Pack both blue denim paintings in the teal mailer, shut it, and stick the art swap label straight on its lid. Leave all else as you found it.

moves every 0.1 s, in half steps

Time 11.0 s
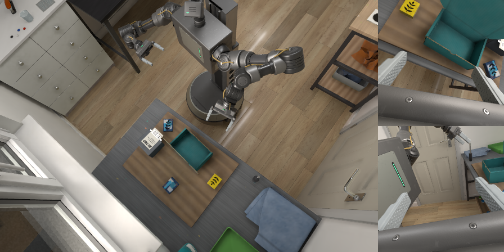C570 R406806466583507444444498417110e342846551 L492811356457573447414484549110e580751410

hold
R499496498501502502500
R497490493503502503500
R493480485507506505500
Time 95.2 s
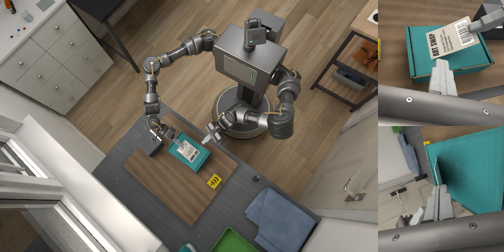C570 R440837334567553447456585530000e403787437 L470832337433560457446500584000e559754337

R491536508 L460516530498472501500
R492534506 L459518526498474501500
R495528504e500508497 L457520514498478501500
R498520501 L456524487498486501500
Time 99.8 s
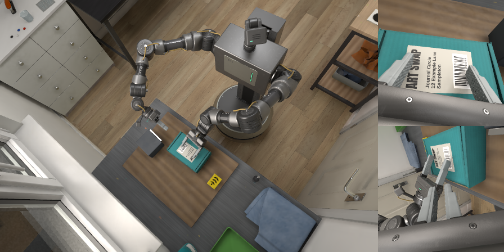C570 R420824356567553447456585530013e395778459 L446847328443558442429500571089e530768346

hold
hold
R500502497
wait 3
R499502498500500500540 L500502500
R499502498500500500540 L501492502
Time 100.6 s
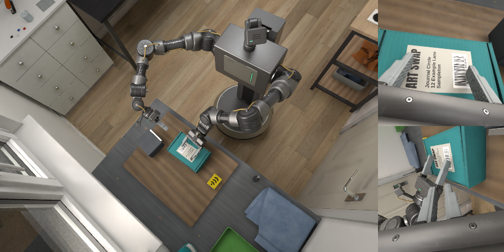C570 R420824356567553447456585530013e395778459 L446847328443559442429501571089e530768346

R499502498500500500540 L504474502
R500498500500500500540 L508456506e515464509
R501498502500500500540 L521444519e520452512
R501498502500500500540 L532436533e524442517
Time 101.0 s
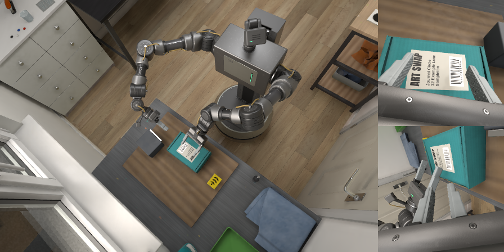C570 R420824356567553447457585530030e395778459 L449838330443559443429501571089e533762348

R500500500500500500540 L544436544e528438521
R500500500500500500533 L550442549e529438526
L550446549e527442527
L543452543e525448524
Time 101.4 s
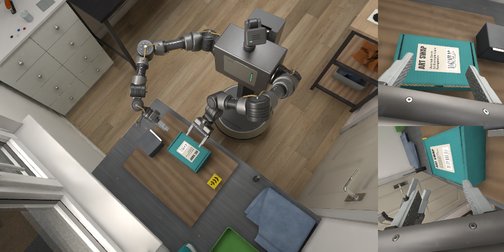C570 R420824356567553447457585530070e395779459 L459826340443559443429501571089e539749353

L531466532e518464519
L519480520e511476514
L509490508e506488508
Le504494502
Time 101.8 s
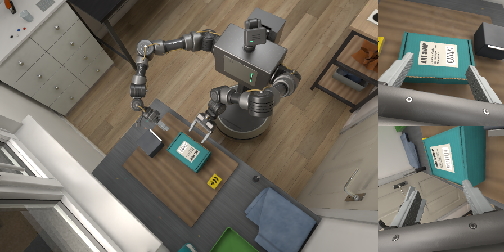C570 R420824356567553447457585530070e395778459 L462822343443559443429501571089e541744356

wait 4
R501498502
hold
hold
R501500502
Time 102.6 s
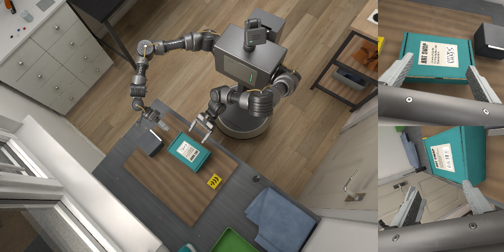C570 R420824356567553447457585530070e395778459 L462822343443559443429501571089e541744356

hold
hold
hold
hold
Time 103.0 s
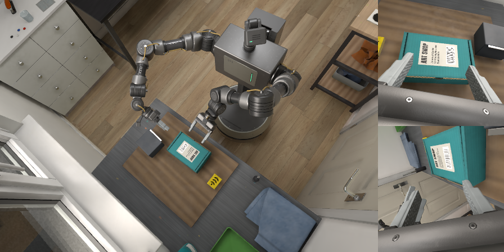C570 R420824356567553447457585530070e395778459 L462822343443559443429501571089e541744356

hold
hold
hold
hold
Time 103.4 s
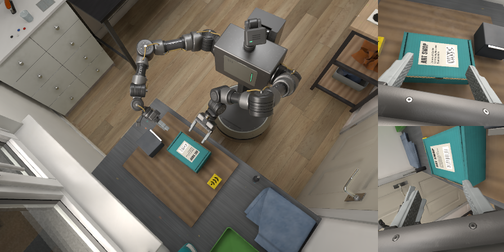C570 R420824356567553447457585530070e395778459 L462822343443559443429501571089e541744356

done
